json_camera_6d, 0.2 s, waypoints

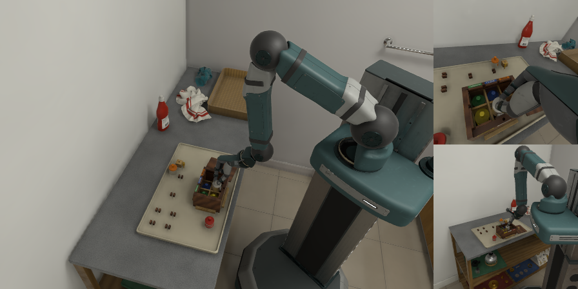R 3 133 1204, -39 84 37, -50 -53 69, 1, tips 16 35 124, 16 55 126, 6 45 63. Base. Camera 1047, 6 -71 -70
{"arm": {"position": [0.003, 0.133, 1.204], "rotation": [-0.776, -0.082, -0.626, -0.496, -0.533, 0.685], "gripper": 0.001, "thumb": [0.016, 0.035, 0.124], "index": [0.016, 0.055, 0.126], "middle": [0.006, 0.045, 0.063]}, "base": [0.000, 0.000, 0.000]}

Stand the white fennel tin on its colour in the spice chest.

{"arm": {"position": [0.002, 0.150, 1.221], "rotation": [-0.777, -0.081, -0.624, -0.494, -0.536, 0.685], "gripper": 0.000, "thumb": [0.017, 0.046, 0.120], "index": [0.018, 0.044, 0.121], "middle": [0.006, 0.045, 0.063]}, "base": [0.000, 0.000, 0.000]}
